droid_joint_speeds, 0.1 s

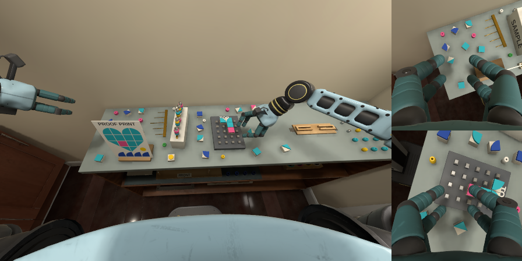R joints 74 73 -86 109 110 -65 10, 430 -227 103, -1 51 -86, 96 26 14, 36, tips 19 -26 131, 19 26 131, -19 26 131, -19 -26 131. L joints 44 109 -37 118 -72 59 -95, 448 403 265, 50 -18 -85, -35 -94 0, 36, tips 19 26 131, 19 -26 131, -19 -26 131, -19 26 131. Torso joints 734. Base. Head -3 56. Camera 123 -4 572, 55 -3 -83, -5 -100 0

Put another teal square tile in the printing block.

[-0.25, 0.39, -0.09, 0.10, 0.13, 0.06, -0.88, 0.68, 0.000, 0.000, 0.000, 0.000, 0.000, 0.000, 0.000, 0.000, 0.000, 0.000, 0.000, 0.000, -0.01, -0.02, 0.01, -0.01, -0.01, 0.01, 0.01, 0.67, 0.000, 0.000, 0.000, 0.000, 0.000, 0.000, 0.000, 0.000, 0.000, 0.000, 0.000, 0.000, 0.000, 0.000, 0.000, 0.00, 0.00, 0.00]
